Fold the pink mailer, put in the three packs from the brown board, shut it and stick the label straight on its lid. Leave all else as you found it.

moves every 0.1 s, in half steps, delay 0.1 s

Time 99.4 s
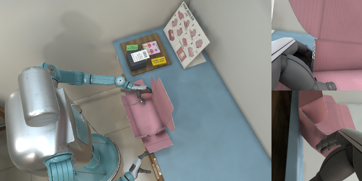C564 R506828296580557520514450586092t515493624i521600625m504600625e416786220 L507835394546553429412525460052t524484624i521415625m504420626e394798418

R487474533543506532500
R485474539543506532500t500499500i500501500m499502500
R484476545543504532500
R483478549542504534500
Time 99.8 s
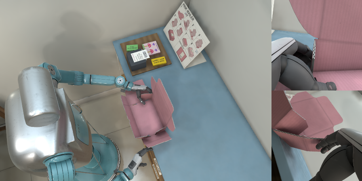C564 R502823305566565537532431565093t515492624i521601625m503601625e415788222 L507835394546553429412525460052t524484624i521414625m504420626e394798417

R483480549541504533500m500501500
R481482548541504533500m501500500
R480484544541504533500m501499500
R480486539541506533500i501502500
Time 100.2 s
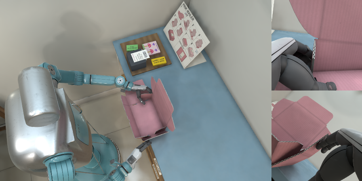C564 R498819315551566555552425541093t515492624i520600625m504602625e411793229 L507835394546553429412525460052t524484624i521414625m504420626e394798418

R479488537543506532500
R479488537544506530500
R480490539541506531500
R484492541539506531500i501500500
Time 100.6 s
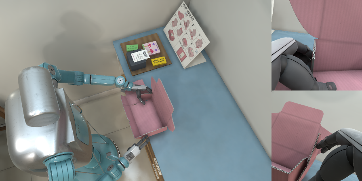C564 R493816324539556573571431515094t515492624i521601626m504601625e407797236 L507835394546553429411525461052t524484624i521414625m504420626e394798418

R495494541529498524500
R508496540519490516500t500501500i501499500m500499500
R525498540510478508500t500505501i500497501m500498500e613486465
R538500539502466501500t500513503i500492502m500495501e682452437
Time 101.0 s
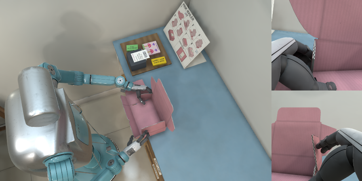C564 R493815334527548584579439509092t515493624i521601626m504600625e416798236 L507835394547553429412525460051t524484624i521414625m504420626e394798417

R538506528496460499500t501529503i499482503m500490501e703420443
R529510520497456501500t502545499i499472502m500485500e677410471
R517510511497468503500t502540497i499475501m500487499e613434491
R509506506497484501500t502529494i499480498m500491499e548470499
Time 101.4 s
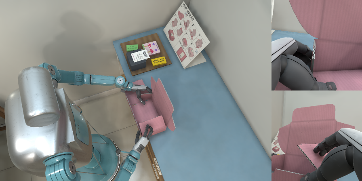C564 R498816338503549587573440531042t516526627i520580629m504586625e451782229 L507835394547553429412525460051t525484624i521414625m504421626e394798418

Rt501522490i500473490m500481497e512492503
R499500504t501524489i500472491m500470497
Rt499512495i500484495m500477498
Rt498499500i500500501m500487499
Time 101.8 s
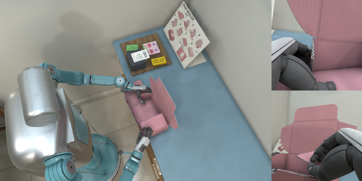C564 R498815338502549587572439532002t519543621i520554622m504567625e453781229 L507835394547553429412525460050t525483624i521414625m504421626e394798417

Rt497492502i501507502m500494499
Ri501506502
hold
Rt498495502i500503502m500498500 Lt491505501
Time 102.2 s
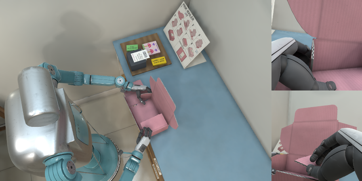C564 R499815338502549587572439532012t517536622i521560624m504565625e453781229 L507835394547553429412525460050t525483624i521414625m504421626e394798417

Rt499496501 Lt496502500i500501500m500501500
Rt499496501i500502501 Lt500501500i500499500m500499500
Rt499493501i500505500m500502500
Rt499489501i500510500m499509500 Lt499503500i500498500m500498500
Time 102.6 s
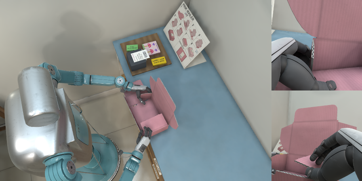C564 R499815338502549587572439532018t515531624i521563625m505565625e453781229 L506836394547553430412525460051t526482624i521413625m504419626e394798417

Rt500484501i500515500m499517500 Lt498505500i500498500m500498500
Rt500475500i500517500m499523499 Lt498507501i500496500m500496500
Rt499468499i500518500m500525498 Lt493518501i500491500m500488500
Rt498461497i500518500m500527497 Lt488528500i500485499m500484499
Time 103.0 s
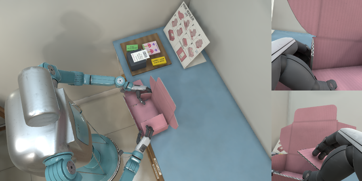C564 R499815338502549587573439532054t518516624i521583626m504588624e453781229 L506835394546553429412525461058t528484624i521408625m504414626e394798417

Rt497462495i500515500m500523497 Lt485532497i500488499m500482499
Rt499475494i500511499m500505501 Lt483534493i501491499m500485500
Ri500507499m500494502 Lt481531490
Rt499496498m500490503 Lt479523491i501499500
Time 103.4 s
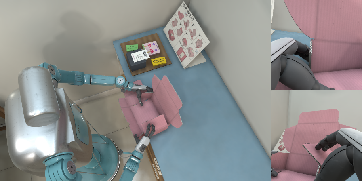C564 R498816338502549587573440533096t516480620i521599625m504603624e453781229 L507835394547553429412524460096t528509623i521393624m504395626e394798418

Rt498502500 Lt477517492
Rt499507502i500498500m500495501 Lt475510494
Rt499509503i500497501 Lt475506495
Rt499508502m501494501 Lt475504496
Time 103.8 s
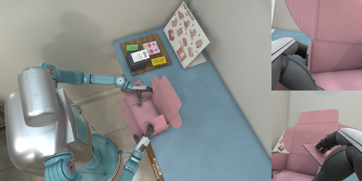C564 R498816338502549587573439532096t516483621i521599625m504600625e452782229 L507834394547553429412523459096t526519620i521393624m504394626e394797418

Rt499507501 L494510498t474502496i500501500e496504500
Rt499507500i500499500m500494501 L494504498t472501496
Rt498503499 L494500498t472500497i500502501
Rt497501498m500495500 L496498500t472499497
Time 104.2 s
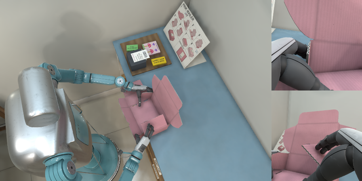C564 R498816338502549587573439532094t516489621i521597626m504598626e452782229 L507834393546553429412522459096t522518620i520394624m504394626e394796421

Rt497501499m500495500 L496500500t472498497
Rt496502499 L496502500508504497500t471496497
Rt497502500 L494504498507502498500t472494497
Rt496505500 L494506498504502500500t472493497i501501500
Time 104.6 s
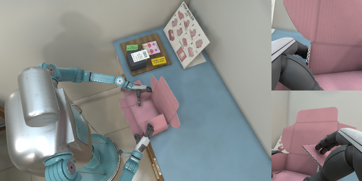C564 R498816338502549587573440532093t516489619i521597625m504597625e452782229 L507832394546553429412521458096t517519621i520394624m504394626e394795423

Rt497502500 L497508497504502500500t473491497i502501500
Rt498502500 L498508495506500502500t474491497i502500500
Rt501499501 L496508494505498504500t476490498e499490514
Rt500499500 L495508491503498503500t477488499e495496507
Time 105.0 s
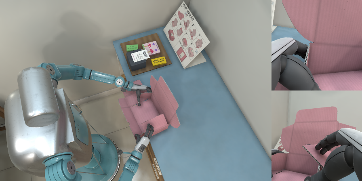C564 R498816338502549587573439532092t516490619i521597625m504596625e452782229 L507832393545554429412516456096t513518621i522395624m504394626e396792427

Rt502499501 L494504487501498503500t478487499e489510489
Rt499500500m499497500 L493506484500496504500t480487500i499500500e484520474
Rt499500500 L494508487503496503500t483487500
Rt501501500m499498500 L497510492t488487501
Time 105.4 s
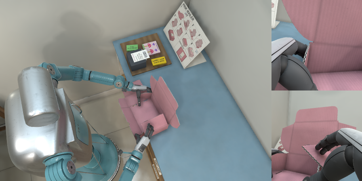C564 R498816338502549587573439533092t517489619i521597625m504596625e453782229 L506832392545555429413510453096t504514621i521394624m504394626e393795423

Rt499501500 Lt490488501
Rt499502500 Lt493489501
Rm499499500 Lt495488502
Lt497489502i500502500
Rt497501500 Lt499489503
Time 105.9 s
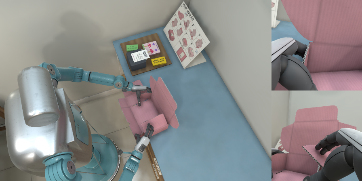C564 R498816338502549587573439533091t517490619i521597625m504596625e453782229 L506832392544555430412510453096t505513621i521393624m504394626e393795423

Rt501500500m500499500 Lt499489502
Rt497501500 L500510496501500496500t500491502i500501500
Rt499500500 L500508496t500493502i500503501
Rt502500500m500499500 Lt500496501i500505502
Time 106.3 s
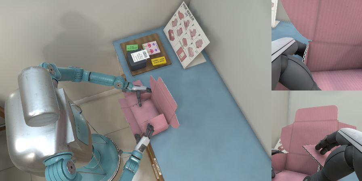C564 R498816338502549587573439533091t516490619i521597625m504596625e452782229 L506833392545555430412511453096t510507624i521395624m504394626e393795423

Lt500497500i500506502
Rt501500500 Lt500499500i500507502
Rt497503503 Lt500501500i500507502
Rt497502505 Lt500502500i500507502
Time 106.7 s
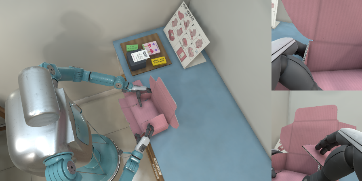C564 R498816338502549587573439533092t518490619i521597625m504596625e453782229 L506833392545555430413512453094t513506624i521400625m504394626e393795423

Rt494502504 Lt500502499
Rt498503500 Lt501502499i500507502
Rt500503499m499500500 Lt501502499
Rt502502500 Lt501502499i500506501
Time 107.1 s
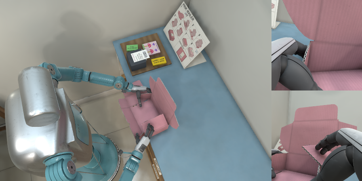C564 R498816338502549587573439533087t514495624i521597625m504596625e453782229 L506833392546555430413513453096t514509624i521402626m504394626e393795423

Rt501501501
Rm500500501 Lt501501500i500504501
Lt501500500
Lt501499500i500502500
Rm501500500 Lt501498500i500503500
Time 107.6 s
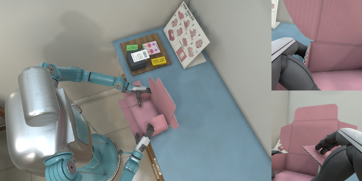C564 R498816338502549587573439533086t515497624i521597625m504597626e453782229 L506833392546555430413513453096t516510623i521405626m504394626e393795423

Lt501498500i500502500
Lt501498500
Rm500499500 Lt500498501i500502501
Lt500498501
Li499502501
Lt500499500i499503500
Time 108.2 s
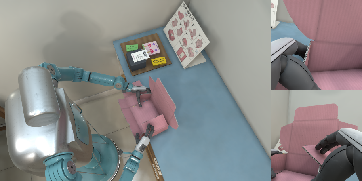C564 R498816338502549587573439533086t515497624i521597625m504598625e453782229 L506833392545555430413512453094t516507624i521402626m504394626e393795423

Li499503500
Li500502500
Rm500498500
Lt499500500i500501501
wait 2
Li500503500
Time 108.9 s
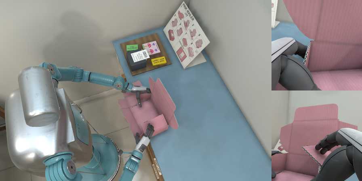C564 R498816338502549587573439533086t515497624i521597625m504597625e453782229 L506833392545555430413512453094t516507623i520402626m504394626e393795423

Li501502500
hold
Li501500500
hold
hold
Rm499498500 Li500501500
hold
Li499501500
hold
Li499502501
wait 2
Li501502500
Li501501500
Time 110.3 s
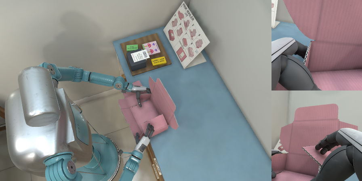C564 R498816338502549587573439533086t515497624i521597625m504597625e453782229 L506833391545555430412512453093t516507623i521404626m504394626e393795423

Rm500499501 Lt501500500
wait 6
Rm500499500 Lt499500500
hold
hold
Lt499500499
hold
Rm499499499
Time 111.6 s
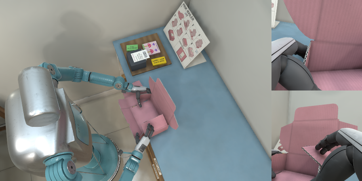C564 R498816338502549587573439533085t515497624i521597625m504597626e453782229 L506833391545555430413512453094t515507623i521403626m504394626e393795423

hold
Li500500499
Rm500499500 Lt501500500i500500499
Li499500500
Li500496500
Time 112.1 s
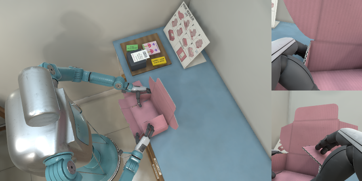C564 R498816338502549587573439533086t515497624i521597625m504597625e453782229 L506833391545555430412512453094t516508622i520403626m504394626e393795423

Li500493499
Rm500498501 Li501492498
Li501493498
Lt500501501i501497499
Lt499503501i500499500
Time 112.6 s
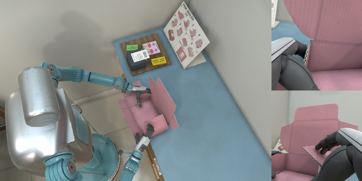C564 R498816338502549587573439533086t515497624i521597625m504597625e453782229 L506833391545555430412512453096t516508622i521394624m504394626e393795423

Lt499503500
Lt500503500
hold
Lt500501500i500502501
hold
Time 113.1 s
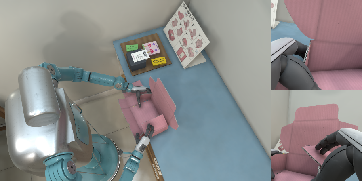C564 R498816338502549587573439533086t515497624i521597625m504597625e453782229 L506833391545555430412512453096t515513623i521393624m504394626e393795423

L500498500499500502500
L500494500498498506500
L500496500498498506500
hold
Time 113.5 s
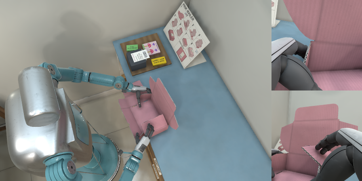C564 R498816338502549587573439533086t515497624i521597625m504597625e453782229 L506833391544556430413509452096t515512623i521394624m504394626e393796422

Lt500499500
R500500500 L500500500
L500498500499500502500t500499500
R503502499 L500496500
L500496500499500502500t500501500
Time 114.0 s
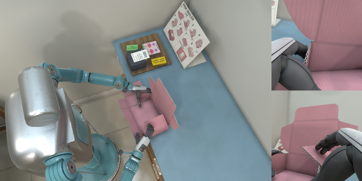C564 R498816338502549587573439533086t515497624i521597625m504597625e453781229 L506832391544556430413508452096t515511623i521395624m504394626e393796422

L499500497499500502500
R500500500 L498504493
L497508490i500499500
L498510493501500498500
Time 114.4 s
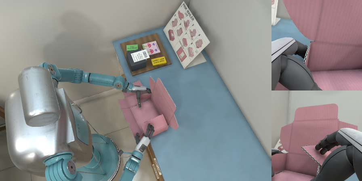C564 R499816338502549587573439533085t515496624i521597625m504597625e453781229 L506833391544556429413507452096t515512623i521393624m504394626e392797421

L497512497501500496500i500501500
L499510497504500495500
Rm500499500 L497508497506500491500
L495506496507502488500
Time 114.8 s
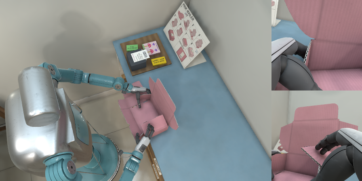C564 R499816338502549587573439533085t515496624i521597625m504596625e453781229 L506834390546555431413512452096t517513623i521395625m504394626e392797421

L495506496508502486500
Rm499500500 L497504497510500487500t496499500
L495504496510500487500t494498500
L496504494510500485500t492498500i501497499
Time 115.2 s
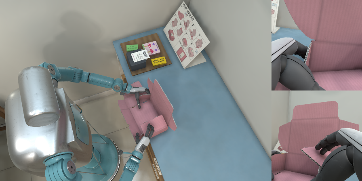C564 R498816338502549587573439533085t515496624i521597625m504597625e453781229 L505833390551554433415522453096t521514623i520397625m504394626e392795423

L495504496510500487500t490497500
Lt488497500i502496499
L500508496505500493500t486497500
Rm501500500 Lt485496499
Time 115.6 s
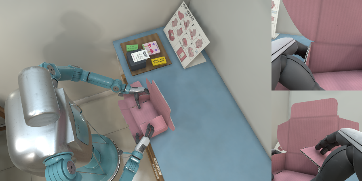C564 R498816338502549587573439533086t515497624i521597625m503598625e453781229 L505832390554553434416528454096t521513622i521393624m504394626e392794425

Rm501499500 L499512497
Lt485495499
Lt487494500
Lt483492500i500502501
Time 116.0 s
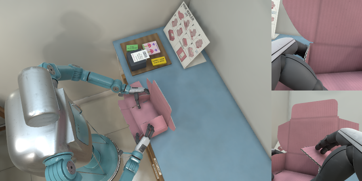C564 R498816338502549587573439533086t515497624i521597625m504598625e453781229 L505832390554552434416528454096t521513622i522392623m504394626e392794425

Rm500498500 Lt482492500
R501498498498502506500t500498500i500502500m501500500 Li500503501
R503492488493506517500m500501500 Lt483493500i500503501
R501486481490508526500m500501500 Lt486494500i500503501
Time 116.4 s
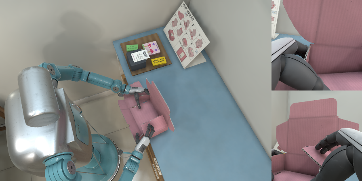C564 R499815337501551586576444532089t515495624i521599625m505599625e451782228 L505832390554552434416528453096t521512623i521394624m504394626e391794425

R499480476489508528500t500497500i500503500m500503500 Lt487494500
R500480468489510528500t500497500m500503500e402554509 Lt488494500
R501486460490512526500t500496499i500503499m500504500e411542512 Lt490495500i501500500
R502492456492512520500t500497499i500502499m500504500e441520502 Lt491495500
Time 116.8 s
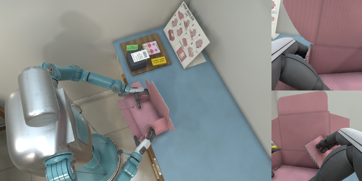C564 R498812330496557582588464530096t515492624i521602625m504602625e433790228 L505832390554552434416528453096t521512622i521395624m504394626e392794425

R504496457494510515500t500496499i500503499m500504500e467500487 L500510500505500498500t491495500
R511504451496510509500i500503499
R515506456498508506500
R510506476 Li500499500
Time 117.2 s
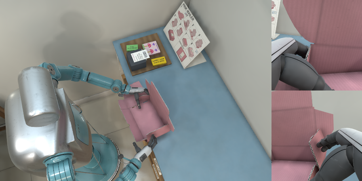C564 R500812320496559580593472525096t515488623i521606624m504606625e429788224 L505832390554553434416528453096t522512622i521395625m504394626e391795425

R505502493
hold
hold
hold
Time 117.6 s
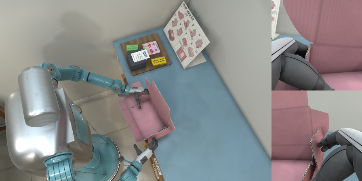C564 R500812319497559581593472524096t515488623i521606624m504606625e429787223 L505833390554553434416528454096t522511622i521394624m504394626e391794425

hold
hold
R502502501
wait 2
R492508499505498487500
R484514496508496473500 L500510500
R484522492509500467500 L501512498
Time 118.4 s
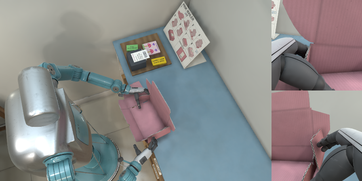C564 R498813319501557582589462525096t515488623i521606624m504606625e432783219 L505833390554553434416528454096t523511622i521394624m504394626e392794425

R487522490508508462500 L501514498
R486520499508518462500 L498516499
R484518513507528466500
R489514522505538472500
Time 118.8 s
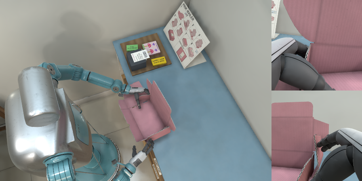C564 R496817319526549584578439512096t515488623i521606624m504606625e428785220 L505833390554552434416528454096t524511622i521394624m504394626e392794426

R494508526501544481500
R499502525499542491500
R515496523499520504500 Lt489496500i500502500
R527492524500492515500
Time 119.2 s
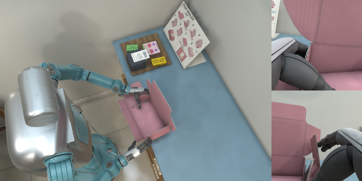C564 R497818324549546574574433492096t515488623i521606624m504606625e408799239 L504833390554552434416528454096t524511622i521394624m504394626e392794426

R533488526502472518500i500499500
R528488526501464513500
R519494516500476506500
Ri500499500
